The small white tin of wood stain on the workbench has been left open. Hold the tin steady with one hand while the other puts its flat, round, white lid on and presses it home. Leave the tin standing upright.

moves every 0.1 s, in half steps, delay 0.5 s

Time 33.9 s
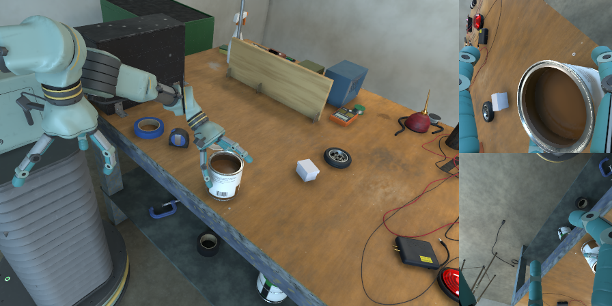C540 R437611365499600500568500573132t500388626i548528647m452528647e371560343 L519651415566561455425542449142t500582647i571460647m429460647e437578399

R501498503505504498500 L496496500
R508502506510510498500 L495494502m502501501
R520508513518518496500e523528469 L488494505
R529514517525526495500e528540456 L484492510
R536518521531532493500e528544451 L476488519502498505500
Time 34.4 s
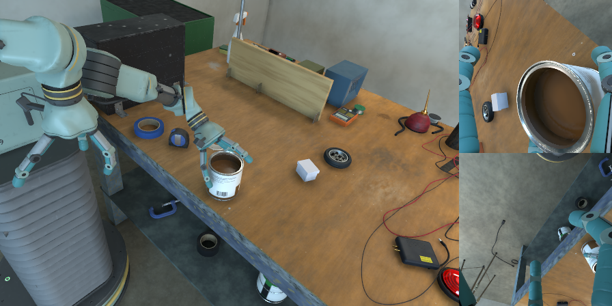C540 R437611365500600500568500573132t500388626i548528647m452528647e367550355 L519651415565561455425542448142t500582647i571460647m430459647e437578399

R537520524532534494500 L468484531503496511500
R538520527532534494500 L460478547508490520500m499500500e484456519
R535522527535534493500 L452478563513486527500
R535522527535534493500 L452478574515484532500
R534526525535534493500 L456482581516484535500
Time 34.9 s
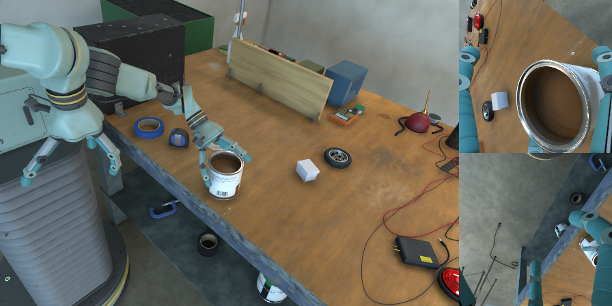C540 R441612367502600509574493567132t500388626i548528647m452528647e369550356 L518651415565561455425542448142t500582647i571460647m430459647e437577400

R534526525532532494500 L467486584515484537500
R534528525533534493500 L474490588515484537500
R535526527533534493500 L484496591515484537500e530482543
R534528525533534493500e507532470 L488500593516484535500e539492543
R533528524533534493500e508532472 L495504592516484535500e549504539
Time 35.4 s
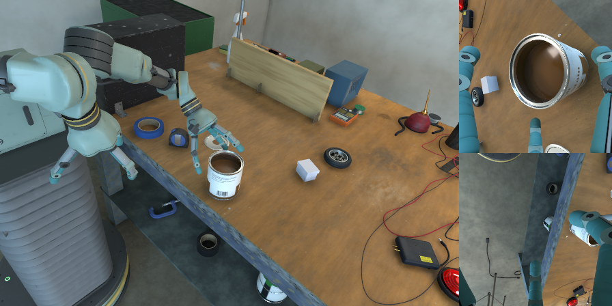C540 R450617373511594532588476541132t500388626i548528647m452528647e373558348 L510648426558573464423534446142t500582647i571460647m429459647e434568404

R533528524532534494500 L499508592516484535500e558516537
R533530524534534495500 L505514590516484535500e566528537
R534528525535534493500 L508520588516484535500e571538537
R534530525533534493500e511538474 L514526586516484535500e575550537
R532528526533534493500e513532484 L516532583516484535500e579558539
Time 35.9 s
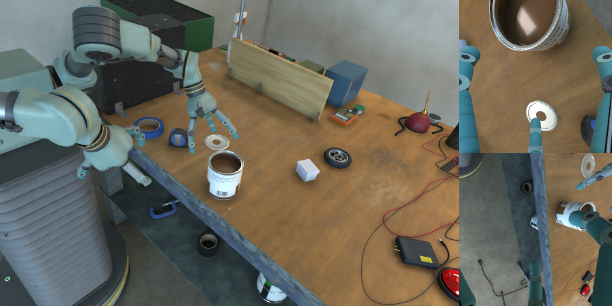C540 R459623379526583550593465510132t500388626i548528647m452528647e374564341 L504647445539589478423519439142t500582647i571460647m429459647e438562413

R532528526533532493500e516532490 L515540571514486530500e571560537
R532530526533534493500e520538488 L512544558510490523500
R532530526532534494500e522548484 L509540539506494514500
R533530524532534494500e523562478 L504532522
R533530524533534493500e524578472 L500522509
